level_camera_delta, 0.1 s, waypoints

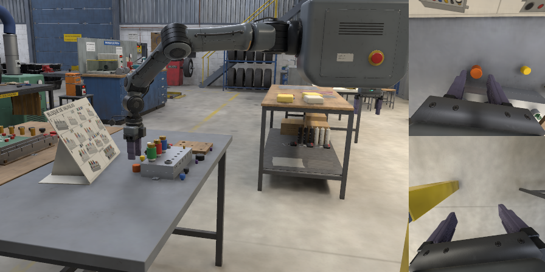R 800 280 1749, 0 100 0, -100 0 5, 94. L -274 416 1402, 0 100 0, 23 0 97, 47. Base. Camera 485, 0 23 97, 100 -2 0

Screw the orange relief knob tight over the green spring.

R500500500 L500516500500500500500 B500500500
